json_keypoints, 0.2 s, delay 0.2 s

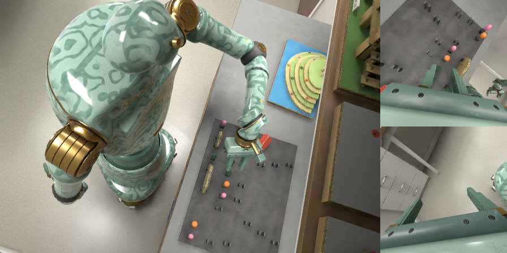R -215 -260 529, -81 25 -53, 53 71 -47, 110. L 446 20 958, 19 -44 -88, -81 -58 11, 36. Base. Camera 332 -308 1945, -8 35 -93, 86 50 11
{"right": {"points": [-117.9, -290.0, 593.1, -249.3, -305.8, 559.8, -180.6, -213.7, 499.0]}, "left": {"points": [423.0, 73.0, 1063.7, 423.2, 4.0, 961.5, 468.7, 36.8, 955.0]}, "base": [0.0, 0.0, 0.000]}

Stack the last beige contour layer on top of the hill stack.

{"right": {"points": [-117.9, -290.0, 593.2, -249.3, -305.8, 559.8, -180.7, -213.7, 499.0]}, "left": {"points": [403.7, -7.6, 1062.9, 380.0, -36.7, 945.4, 433.3, -18.0, 943.6]}}
